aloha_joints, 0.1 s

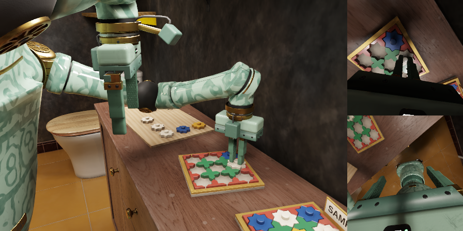R joints 136 13 -89 105 -96 110 -123, 412 3 1000, 0 0 -100, 0 -100 0, 110. L joints 81 22 -47 71 107 -139 -38, 647 204 794, 0 0 -100, 82 -57 0, 12. Torso joints 167. Base. Camera 515 -450 1169, -4 93 -36, 100 4 -3
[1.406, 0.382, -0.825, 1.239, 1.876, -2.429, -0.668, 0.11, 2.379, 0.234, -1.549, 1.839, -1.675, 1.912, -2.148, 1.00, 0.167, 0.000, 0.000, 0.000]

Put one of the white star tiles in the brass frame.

[1.396, 0.377, -0.820, 1.233, 1.854, -2.415, -0.684, 0.00, 2.379, 0.234, -1.549, 1.839, -1.675, 1.912, -2.147, 1.00, 0.167, 0.000, 0.000, 0.000]
